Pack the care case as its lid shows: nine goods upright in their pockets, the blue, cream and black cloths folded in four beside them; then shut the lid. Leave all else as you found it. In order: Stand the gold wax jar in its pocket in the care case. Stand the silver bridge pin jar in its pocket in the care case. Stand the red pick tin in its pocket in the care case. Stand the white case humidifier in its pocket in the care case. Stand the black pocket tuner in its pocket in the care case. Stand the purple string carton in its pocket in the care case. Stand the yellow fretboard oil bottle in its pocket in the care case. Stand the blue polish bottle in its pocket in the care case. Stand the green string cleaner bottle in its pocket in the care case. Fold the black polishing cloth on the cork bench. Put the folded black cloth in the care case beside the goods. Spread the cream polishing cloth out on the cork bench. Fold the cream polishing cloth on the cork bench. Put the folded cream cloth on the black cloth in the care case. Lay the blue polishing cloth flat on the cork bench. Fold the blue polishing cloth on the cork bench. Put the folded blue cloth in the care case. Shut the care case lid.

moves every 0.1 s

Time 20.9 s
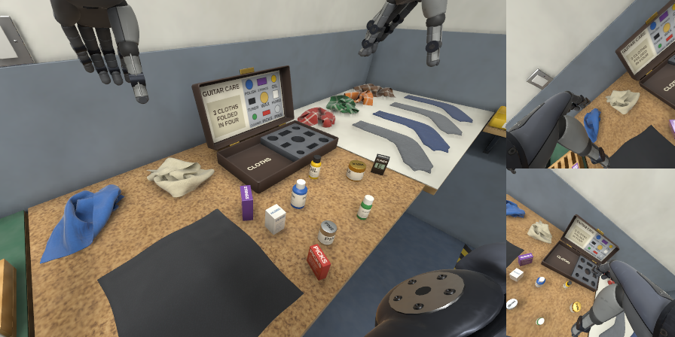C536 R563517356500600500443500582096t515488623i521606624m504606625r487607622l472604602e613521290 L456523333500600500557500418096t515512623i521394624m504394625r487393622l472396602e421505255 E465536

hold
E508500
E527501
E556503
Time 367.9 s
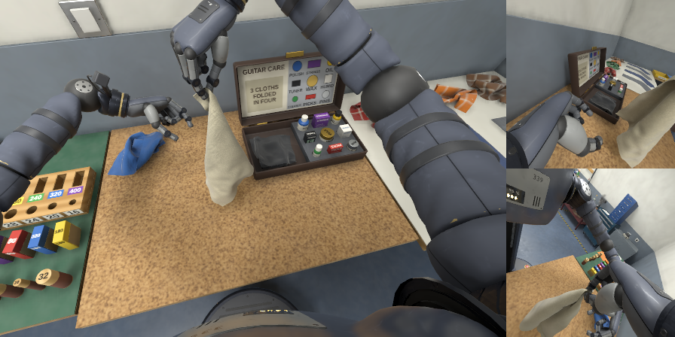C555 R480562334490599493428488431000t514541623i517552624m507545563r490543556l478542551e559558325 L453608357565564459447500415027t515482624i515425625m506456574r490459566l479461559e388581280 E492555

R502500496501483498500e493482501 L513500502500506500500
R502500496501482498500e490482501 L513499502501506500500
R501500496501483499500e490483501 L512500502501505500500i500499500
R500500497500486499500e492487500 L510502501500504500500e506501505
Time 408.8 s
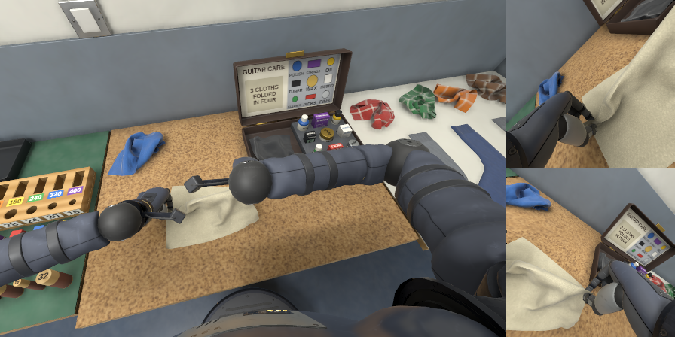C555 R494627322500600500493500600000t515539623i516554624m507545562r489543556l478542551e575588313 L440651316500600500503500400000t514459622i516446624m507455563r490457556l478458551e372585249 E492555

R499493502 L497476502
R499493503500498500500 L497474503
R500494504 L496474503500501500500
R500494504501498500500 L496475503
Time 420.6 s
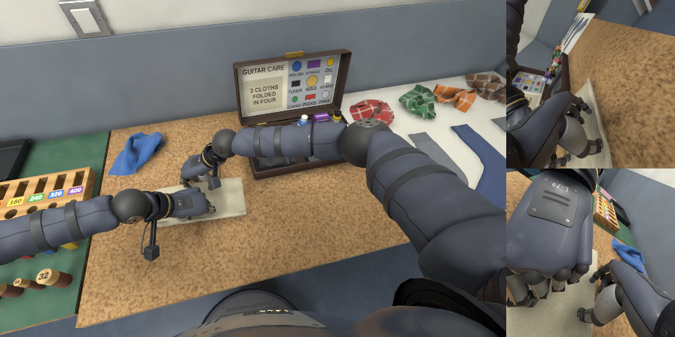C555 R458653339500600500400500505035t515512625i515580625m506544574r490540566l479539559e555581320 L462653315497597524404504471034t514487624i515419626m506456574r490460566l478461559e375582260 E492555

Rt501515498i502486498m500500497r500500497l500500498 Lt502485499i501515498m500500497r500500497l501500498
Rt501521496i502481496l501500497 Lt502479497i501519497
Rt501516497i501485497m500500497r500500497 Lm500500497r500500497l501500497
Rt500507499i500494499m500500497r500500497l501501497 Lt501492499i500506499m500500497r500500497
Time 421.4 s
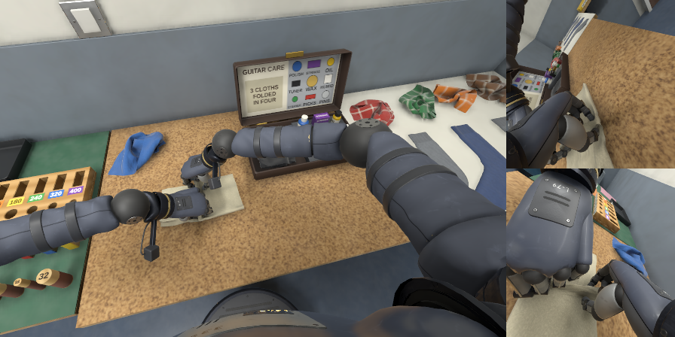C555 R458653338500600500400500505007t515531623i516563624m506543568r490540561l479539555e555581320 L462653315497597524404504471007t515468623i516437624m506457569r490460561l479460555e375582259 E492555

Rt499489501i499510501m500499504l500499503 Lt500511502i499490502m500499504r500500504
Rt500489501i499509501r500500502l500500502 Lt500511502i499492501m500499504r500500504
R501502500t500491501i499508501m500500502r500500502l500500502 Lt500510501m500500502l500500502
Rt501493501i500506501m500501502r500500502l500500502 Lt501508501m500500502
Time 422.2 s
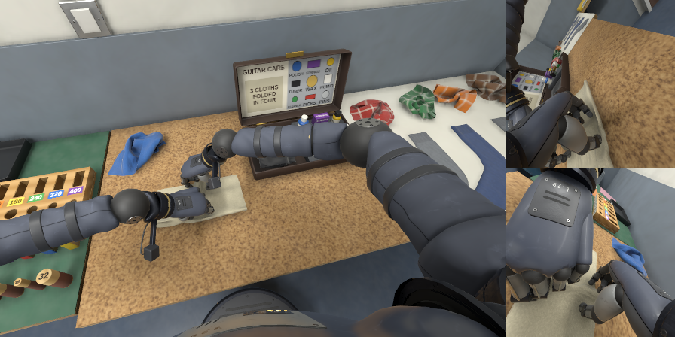C555 R458653338500600500400500505020t515522624i515572625m506543574r490540566l479539559e555581320 L462653315497597524404504471020t514478624i515430625m506456574r491460566l479461559e375582259 E492555

Rt502524494i503478494m500500497r500500497l501500497 Lt502479495i502518496r500500497
Rt502520495i503482495m500500497r500500497l501501497 Lt502486497i502511498m500500497l501500497
Rt501507499i501494499m500500497r500500497l501501498 Lt500498500i500501500m500500497r500500497
Rt499500501i499500501l500500498 L501500500t500505502i499495502
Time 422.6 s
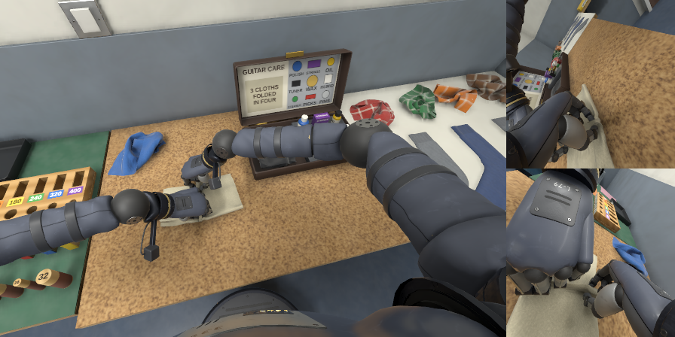C555 R458653338500600500400500505000t517539621i517557622m506543569r490540562l479540556e555581319 L462653315497597524404504471000t516464622i517441623m506456569r491460562l479460556e375582259 E492555

Rt499497502i499503502m500500499r499500500l501500500 Lt500506502i499494502m500500499r499500499
Rt499491502i499508502m500500502r500500502l500500502 Lt500508502i499493502m500500502r500500502l500500502
Rt499487503i499511503m500500505r500501504l500500503 Lt500509502i499493501r500500502l500501502
Rt499487502i498510502l500500503 Lt499509502i499495501m500500502r500500502l500501502
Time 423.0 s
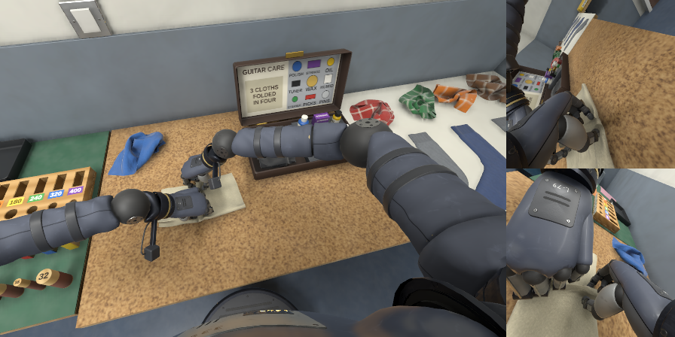C555 R458653338500600500400500505008t515531623i516564625m506543572r490541564l479540557e555581320 L462653315497597524404504471011t515470623i516433625m506456571r491460563l479461557e375582259 E492555

Rt499489502i498509502r500500502 Lt499508502m500500502r500500502l500500502
Rt499492501r500499501 Lt500507501m500500502
Rt500494501i499505501r500499501l500499501 Lt501506501m500500502r500500502
Rt500500501i500501500 Lt501501501m500500502l500500501
Rt501508499i501494499 Lt501494499i500506499
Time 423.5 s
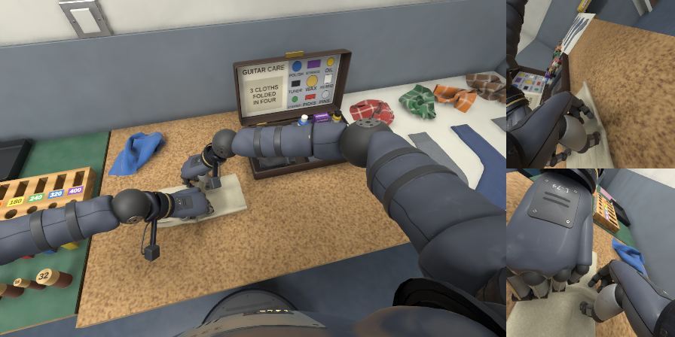C555 R458653338500600500400499505018t515523625i515570626m506543574r490540566l479539559e555581320 L462653315497597524404504471016t514474624i515431626m507456573r491460566l479461559e375582260 E492555

Rt502515497i502487497m500500497r500500497l500500498 Lt502487497i502512497m500500498r500499498l500500498
Rt502520495i503482495l501500497 Lt502482495i502516495m500500497r500500497l501500497
Rt501514496i501488496m500500497r500500497 Lt501489497i501509497m500500497
Rt500504499i500497499m500500497r500500497l501501497 Lt500499500i499499500m500500497r500500497l501499497
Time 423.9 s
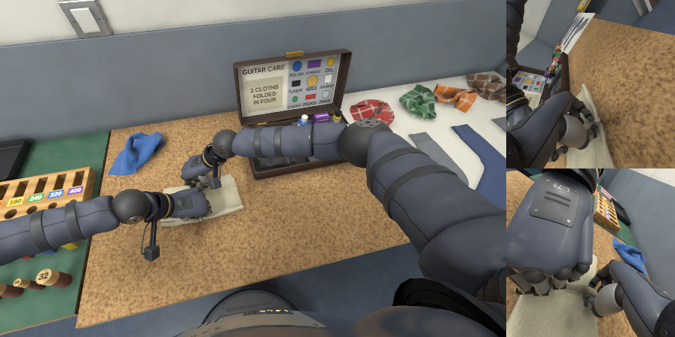C555 R458653338500600500400500505000t516539622i517556622m507543571r490540563l479539557e556581319 L462653315497597524404504471000t515460621i517444622m507456571r491460563l479461557e375582259 E492555

Rm500500497r500500497 Lt500503502i499496502m500500497r500500497
Rt500503500i500498500m500500497r500500497l500500498 Lt500504502i499496502m500500497l500500498
Rt500506499i501495499m500500497r500500497l500500498 Lt500500501i500500501m500500497r499499498l500500498
Rt501514495i502487495m500500497l500500498 Lt501495499i501506499m500500497r499499498
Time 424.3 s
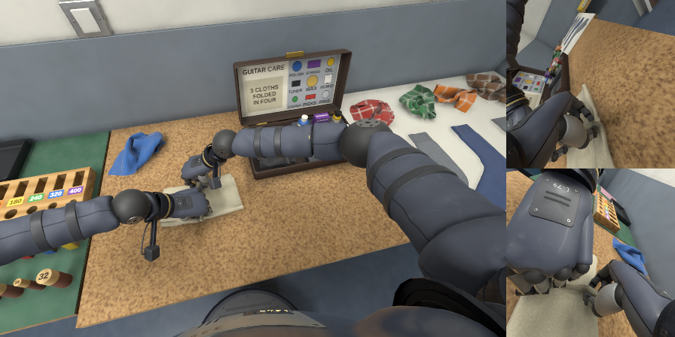C555 R458653338500600500400500505000t516539622i516556623m507544567r491540560l479539554e555581320 L462653315497597524404504471000t515463623i516441624m507456567r491460560l479460554e375582259 E492555

Rt502518493i503482493m500500497r499501498l500501498 Lt501493498i501508498m500500497r500499498l500499498
Rt502522490i504479490 Lt501491497i501509497r500499498
Rt503524489i505477489m500501498r500501499l500501499 Lt501492497m500499498r500499498l500499498
Rt503526487i505475487r500501499l500501499 Lt501491497i501508497
Lr500499498l500499499
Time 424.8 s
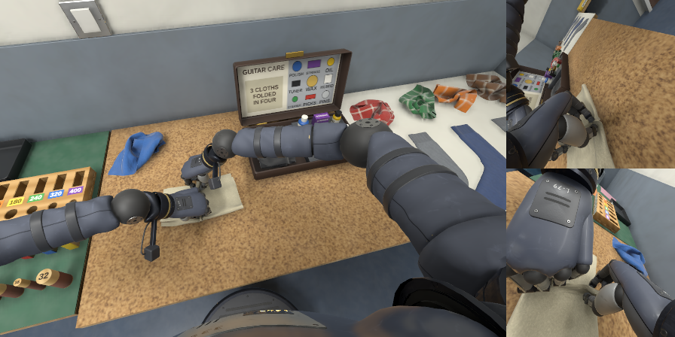C555 R458653338500600500400500505000t516540622i517555623m507545564r490541557l478541552e555581320 L462653315497597524404504471000t515460622i516445623m507455563r490458557l478459551e375582259 E492555

Rt503527487m500501499r500501499l500501499
Ri505474487r500501499 Lt501491497r499499499
Lm500500499
Rr499501499
Rt503528486i505473486
Li501509497
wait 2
R500496500 L500495500t501490497
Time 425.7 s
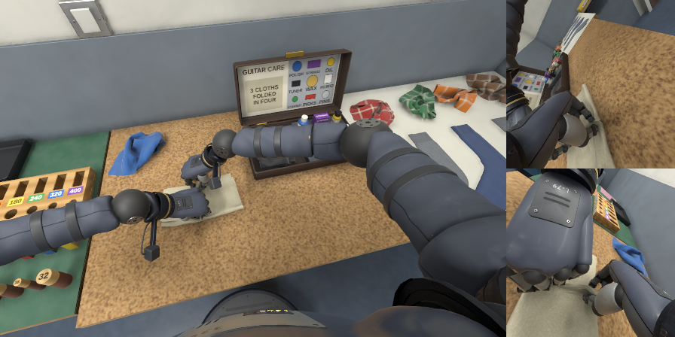C555 R458653338500600500400500505000t516540623i517555624m507545563r489543556l478542551e556581320 L462653315497597524404504471000t515460623i516445624m507455562r489458556l478458551e375582259 E492555

R500490500e501491504 L500489500
R500482500 L500482500
R500476500 L500477500t501490496i502510496
R500474500 L500474500
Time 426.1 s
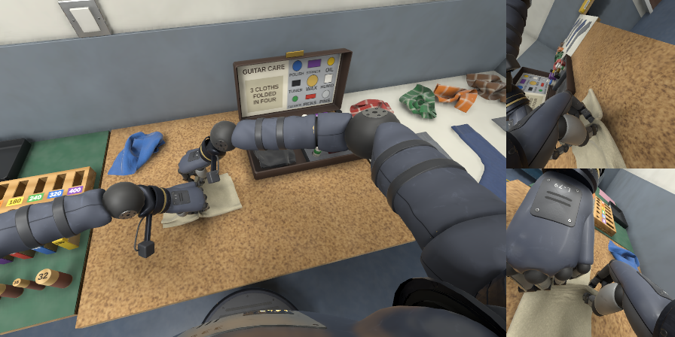C555 R458645338500600500400500505000t516539623i517555624m507545563r489543556l478542551e557576321 L462645315497597524404504471000t515459623i516444624m507455562r489458556l478458551e374579259 E492555

R500474501 L500474500
R501475501 L500475500
R500475500 L500475500
R500475500e502483504 L501475499
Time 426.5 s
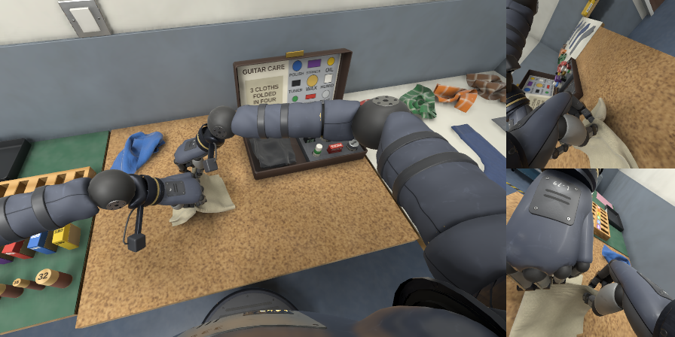C555 R458634338500600500400500505000t516539623i517555624m507545563r489543556l478542551e559571323 L462634315497597524404505471000t515459623i517444624m507455562r489458556l478458551e372574259 E492555

R500474500 L501474500
R503475502 L502475502
R505476504 L504476504
R506476505 L506476505e502489510
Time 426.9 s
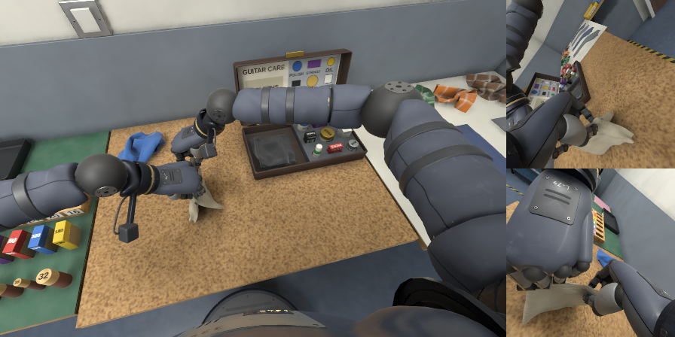C555 R460624340500600500400500505000t516539623i517555624m507545563r489543556l478542551e561565324 L463623316497597524404504471000t515459623i517444624m507455562r489458556l478458551e371570261 E492555

R506476505 L507476505
R506475505 L507476505
R506477504 L506477504
R505481504 L505481503
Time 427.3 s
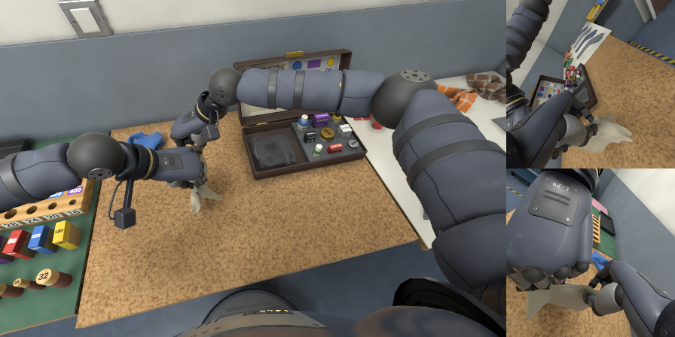C555 R462615341500600500400500505000t516539623i517555624m507545563r489543556l478542551e563560324 L465615317497597524404504471000t515459623i517444624m507455562r489458556l478458551e372566265 E492555

R504487503 L504486503
R502493502 L502493502
hold
hold
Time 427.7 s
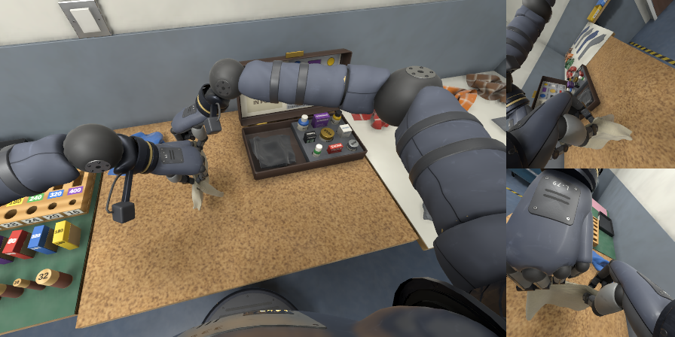C555 R463611342500600500400500505000t516539623i517555624m507545563r489543556l478542551e564558324 L466611318497597524404504471000t515459623i517444624m507455562r489458556l478458551e373565266 E492555

L500500499
hold
hold
hold
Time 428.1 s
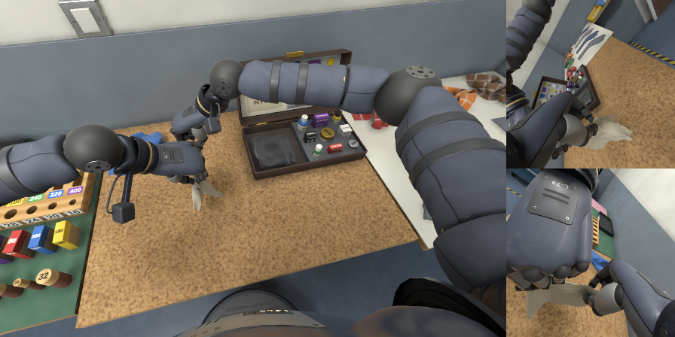C555 R463611342500600500400500505000t516539623i517555624m507545563r489543556l478542551e564558324 L466611318497597524404504471000t515459623i517444624m507455562r489458556l478458551e373565266 E492555

R503499504 L503499504
R507498508 L507499509
R511497514 L511498514500499500500
R514497518 L514497518
